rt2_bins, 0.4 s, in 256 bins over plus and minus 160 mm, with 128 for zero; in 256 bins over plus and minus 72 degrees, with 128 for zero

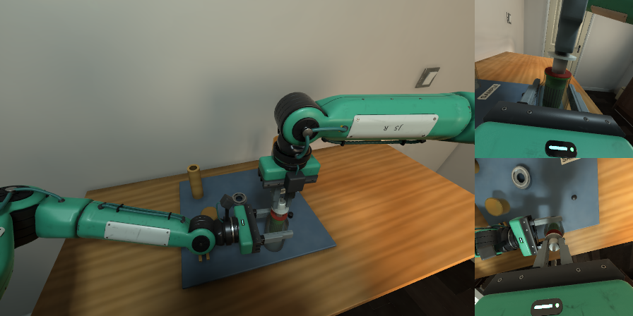R 416 -166 185, 0 0 -100, 0 -100 0, 20. L 415 -182 101, 0 -100 -2, -100 0 -1, 57. Camera 141 -15 531, 79 -14 -60, -17 -99 0

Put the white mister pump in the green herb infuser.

0 128 128 113 128 128 128 219 128 128 128 128 128 128 142
